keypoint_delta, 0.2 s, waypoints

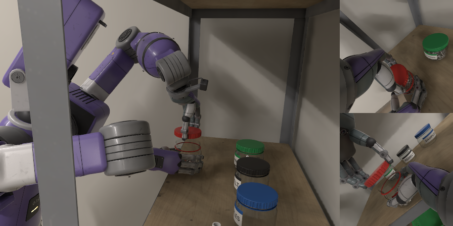R 62 344 806, 69 20 70, 71 0 -70, 74, tips 15 3 125, 21 91 125, 4 93 125, -13 92 121. L 64 268 803, 0 100 0, -39 0 -92, 72, tips 15 -3 124, 21 -89 125, 4 -91 125, -13 -86 121. Camera 386, 0 26 97, 100 -2 0

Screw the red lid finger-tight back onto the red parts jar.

R500500500510500489488500510t501532497i500477499m500489499r500495501 L500500500506500514494500486t500479499i500512500m501508500r500502500
